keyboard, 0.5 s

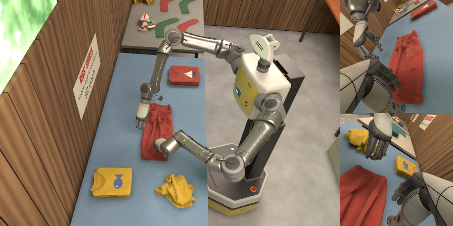R -96 1471 1218, 0 100 0, -31 0 -95, 33, tips 15 26 134, 25 76 136, 7 76 136, -11 76 131. L 22 1490 1027, 0 100 0, 44 0 -90, 33, tips 15 -26 134, 25 -75 135, 6 -76 135, -12 -76 132. Base. Camera 1590, 3 74 67, 100 -4 0

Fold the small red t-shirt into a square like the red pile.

R> d3 f15 s88 q9 L> d6 f13 w8 e8
